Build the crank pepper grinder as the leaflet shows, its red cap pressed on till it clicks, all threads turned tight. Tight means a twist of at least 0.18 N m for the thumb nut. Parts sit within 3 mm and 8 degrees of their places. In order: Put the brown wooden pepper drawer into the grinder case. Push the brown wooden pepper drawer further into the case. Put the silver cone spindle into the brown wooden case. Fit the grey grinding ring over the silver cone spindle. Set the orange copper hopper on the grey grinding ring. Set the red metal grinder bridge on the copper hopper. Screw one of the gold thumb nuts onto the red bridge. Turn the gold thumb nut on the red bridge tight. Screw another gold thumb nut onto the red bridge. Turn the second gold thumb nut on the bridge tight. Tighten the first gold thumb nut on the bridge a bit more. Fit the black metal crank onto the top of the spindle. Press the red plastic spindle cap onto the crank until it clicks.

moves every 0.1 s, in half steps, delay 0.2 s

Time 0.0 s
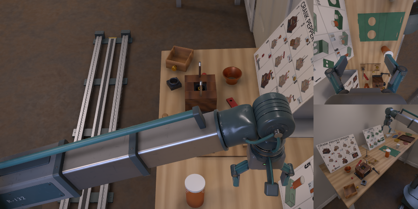C547 R545704379500600500400500503096e522655379

hold
R499496506
R496490515500502500500
R491484540500506500500
R484484569502508499500
R477490598503508501500
R471496618503508501500
R469502629503508501500
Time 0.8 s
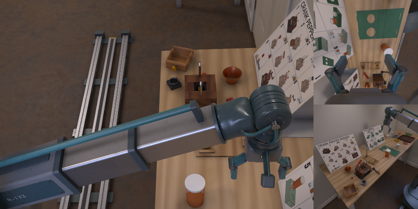C547 R544702387500600500400500506096e520653387

R470506634503508501500
R468510635502508499500
R468514635502508499500
R468516635502506499500
R470516634503506501500
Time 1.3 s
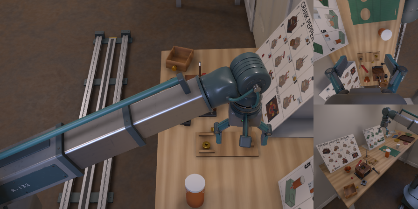C547 R537703414500600501401500512096e513654411

R469518632503506501500
R469520632503508501500
R467522633
R468524635503506501500
R470524634503506501500
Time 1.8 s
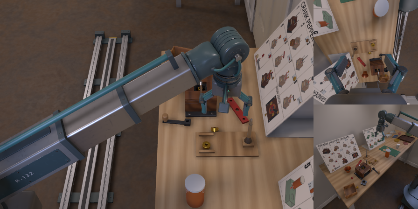C547 R531707441501600502401500517096e508658434

R469524632503508501500
R469526632
R469528632502506499500
R469530632502506499500
R469530632502508499500
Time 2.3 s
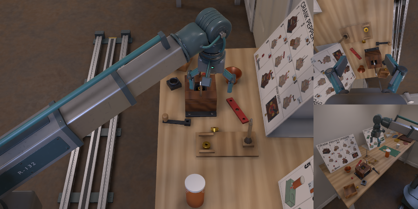C547 R524712469500600503402500521096e503662458

R467532631503506501500
R469536629503506501500
R469538629503506501500
R469538629504508499500
R469540629
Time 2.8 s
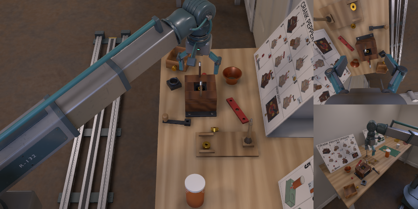C547 R518719497501600504403500526096e497668482

R469544629502506499500
R471546628502506499500
R471550626502508499500
R472554623503508501500
R471558621503508501500
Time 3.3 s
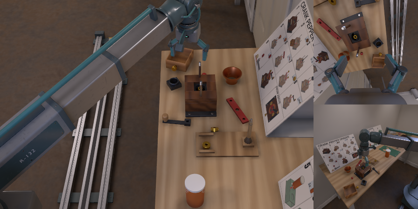C547 R511728524502600505405500530096e492676506

R471568618503506501500
R472574613502506499500
R476584601502506499500
R482588580502508499500
R488582557
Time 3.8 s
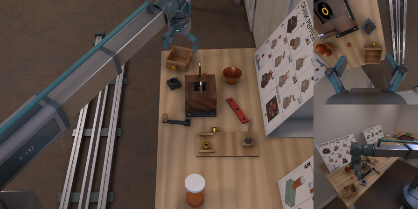C547 R506741548502600506406500535096e488688528

R492564532
R496542515503502501500
hold
hold
hold
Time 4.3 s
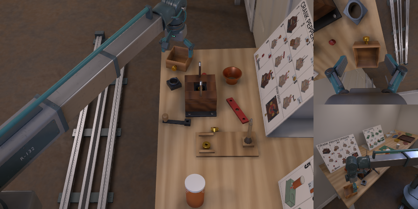C547 R503755558503600507408500539096e487699534

hold
R500508500
R498518501
R498536501
R498548501
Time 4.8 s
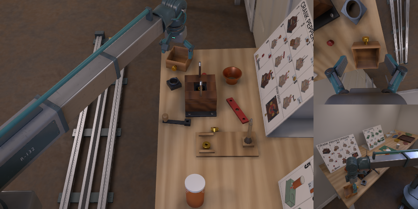C547 R503757558503600507408500539096e487700534

R498546501
R498536501
R499524498
R500514500
hold
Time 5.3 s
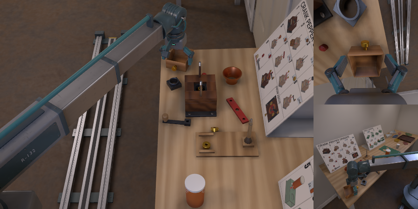C547 R503765558503600507408500539096e486708534

R500502500
R500500500500500500475
hold
hold
hold
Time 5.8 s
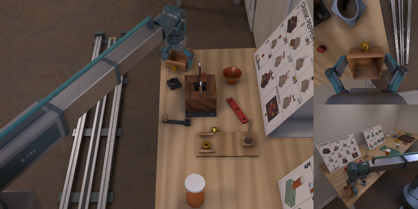C547 R503766558503600507408500539091e486709534

hold
hold
hold
hold
R498492494500508500500
R495482486500518500500
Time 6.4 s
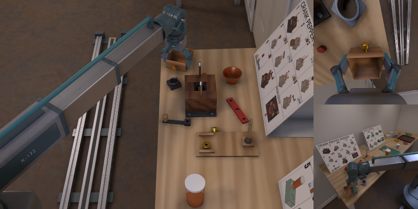C547 R503765558503600507408500539084e486708534

R488460465502536499500
R480440441502550499500
R471424418503560498500
R465416405502566496500
R462414398502566496500
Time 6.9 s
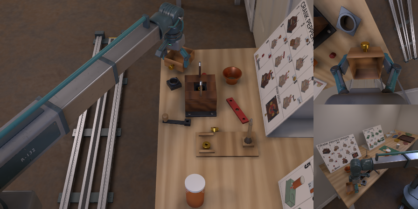C547 R500757550505600507421500561084e482701526

R462416393501568497500
R461420389501570497500
R462430386501572497500
R459458383501578497500
R462492386502580496500
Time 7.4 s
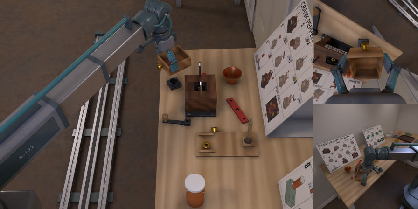C547 R492740528511599505460500591084e470686506

R469546415501568497500
R481592447501548497500
R493618478
R497618492500512500500
R499592498
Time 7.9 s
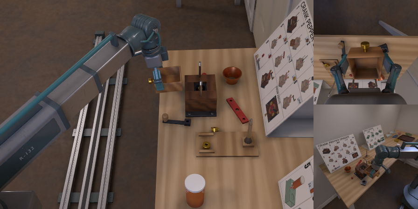C547 R487749511514599500502500600084e463695492

R499564498
R500536500
hold
hold
hold
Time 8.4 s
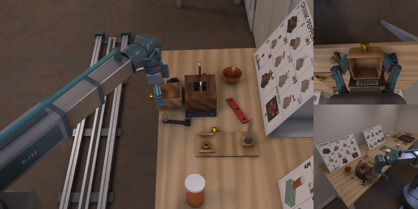C547 R487763511514599500504500600084e463706492

hold
R504502499
R510504501
R513506501
R513506501
R513506498
R513506498
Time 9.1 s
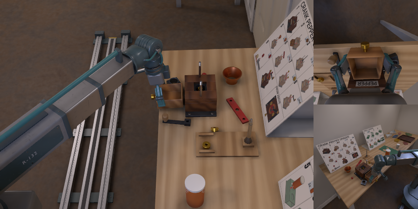C547 R488764511514599500503500600084e464707492

R512504499
hold
hold
hold
R500502500
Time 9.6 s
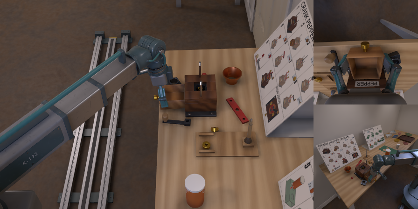C547 R490765511514599500503500600084e466708492

hold
R504500499
R512498499499500506500
R523494499498500508500
R538492499499500510500
R548494499501500509500
R554496497
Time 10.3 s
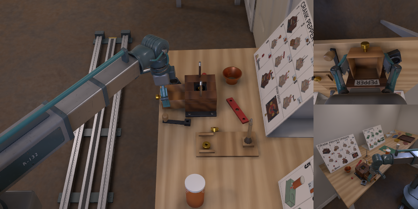C547 R493764511511599500503500600084e471707493

R549498498
R540498499
R531500499
R519500499
R509500499500500500512
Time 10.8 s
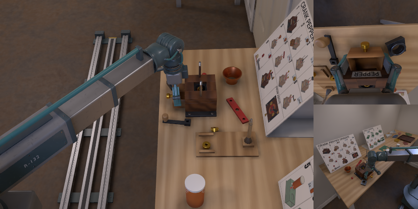C547 R503763511508600500503500600084e481706493

hold
hold
hold
hold
hold
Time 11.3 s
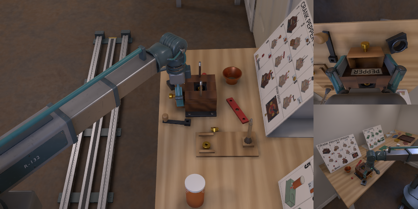C547 R504763511508600500503500600096e482706493

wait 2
R493500500499500498500
R481498501
R465494502498500494500
R451492502499500491500
R452492501499500491500
R461494500500500493500
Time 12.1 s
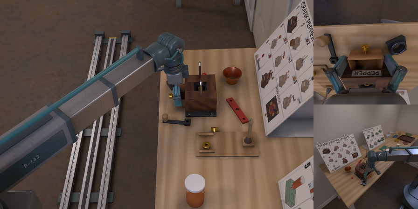C547 R500763511510600500503500600096e476706493

hold
hold
R498500501
R498500501500500500460
R500500500500500500460
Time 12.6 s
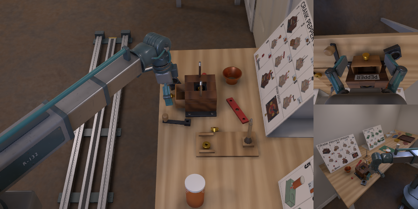C547 R494762511514599499503500600096e470706492

R500500500500500500460
hold
R500500500500500500463
hold
hold
hold
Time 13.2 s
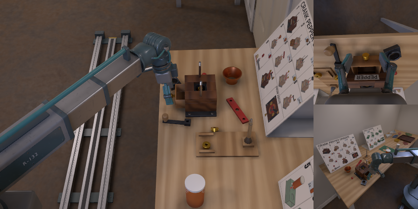C547 R494762511514599499503500600058e470706493

R502500499
R512500499
R523500499
R536500500
R545500499
R545500499
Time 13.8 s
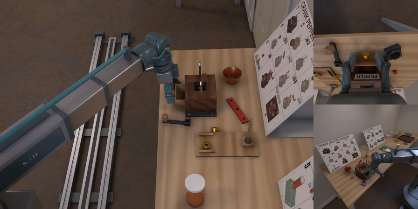C547 R496762511514599499503500600053e472706493

R540502499
R527502501
R516500499
R507500500
hold
